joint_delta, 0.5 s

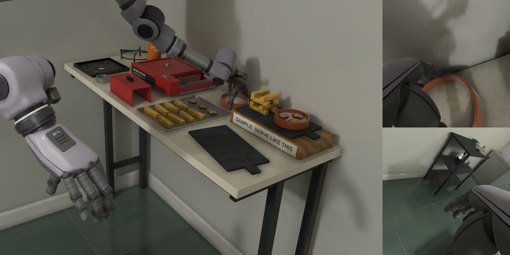R joints 3 27 114 23 -78 11, 491 -382 219, 0 0 -100, 100 0 0, 96, tips 15 -12 123, 26 105 124, 5 106 125, -16 106 122, -40 102 103. L joints 28 26 27 -16 -47 82, 461 656 15, 0 0 -100, -13 -99 0, 96, tips 16 13 122, 27 -111 121, 5 -109 125, -16 -107 121, -39 -100 104. Torso joints 642. Base. Camera 884 -860 652, -34 83 -44, 92 40 5

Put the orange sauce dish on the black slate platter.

R501500500500500500500 L363475862527267481498t498474503i499522506m500517502r500508502l500500500 B500500500
